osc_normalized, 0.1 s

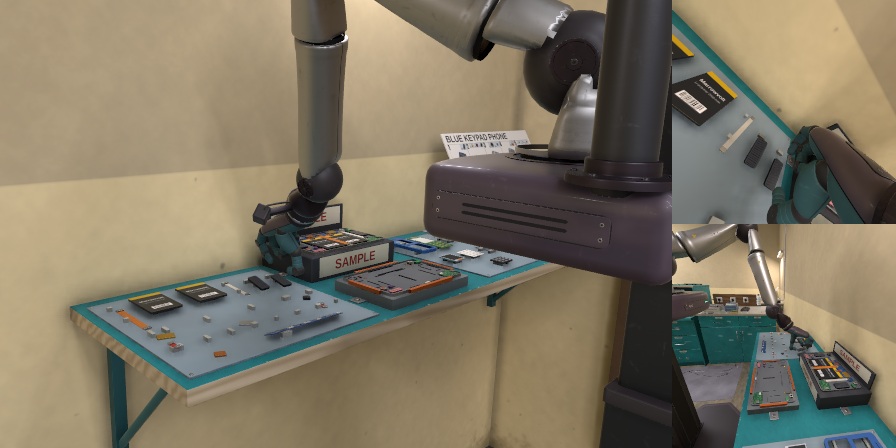R 601 -9 27, 11 -20 -97, 99 -3 11, 31, tips 16 15 107, 16 79 108, 7 44 74, -10 40 66, -21 39 60. Base. Camera -255 677 355, 70 -68 -21, -69 -72 3

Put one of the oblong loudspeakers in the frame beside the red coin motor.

[-0.002, 0.000, -0.001, 0.000, 0.000, 0.000, 0.35, 0.000, 0.000, 0.000, 0.000, 0.000, 0.000, 0.000, 0.000, 0.000, 0.000, 0.000, 0.000, 0.000, 0.000, 0.000, 0.000, 0.000, 0.000]
